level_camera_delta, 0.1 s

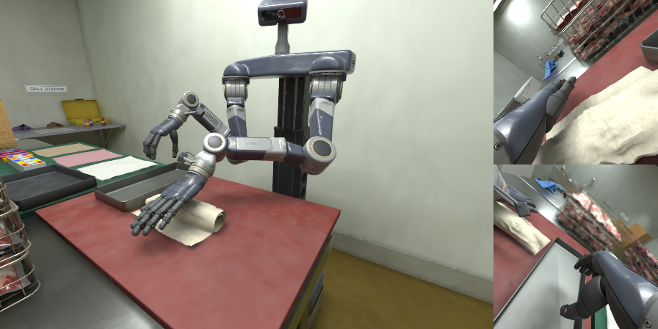R -304 215 782, -10 98 -14, -56 -18 -81, 76, tips 15 1 124, 21 92 125, 4 92 125, -13 92 121, -28 94 107. L -186 320 482, -10 97 -24, 55 25 80, 29, tips 56 -104 74, 27 -143 97, 4 -153 102, -18 -144 98, -40 -123 85. Base. Camera 1206, 0 31 95, 100 0 0

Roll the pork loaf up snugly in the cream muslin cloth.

R500500501500500500499t500500500i500500500m500500500r500500500l500500500 L523491536505500497501t500500500i500500500m500500500r500500500 B500500500
